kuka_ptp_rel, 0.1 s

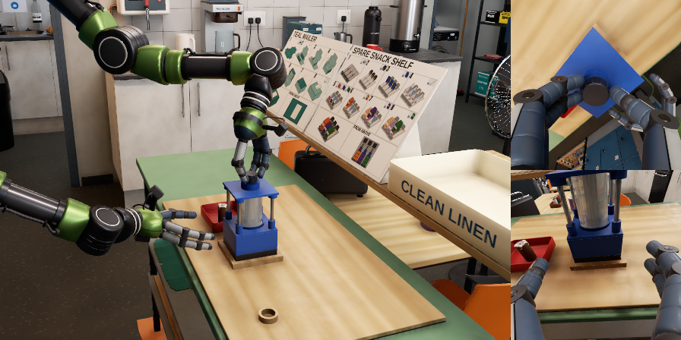R joints 4 -28 88 103 -46 -20, 426 -159 100, 96 1 -28, 0 -100 0, 119, tips 0 -69 146, 12 67 147, -12 68 147. L joints -33 42 50 38 -104 75, 551 -160 214, 1 1 -100, -80 -60 -1, 30, tips 0 25 145, 12 -22 146, -12 -22 146. Torso joints 825. Base. Camera 166 -1205 644, 33 88 -35, 94 -35 1

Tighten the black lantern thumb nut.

R: PTP_REL {A1 0.07, A2 0.01, A3 -0.01, A4 -0.04, A5 -0.06, A6 0.01}
R: GRIP(118.5)
L: PTP_REL {A1 -0.20, A2 -2.56, A3 4.55, A4 -1.05, A5 5.12, A6 9.34}
L: GRIP(30.4)
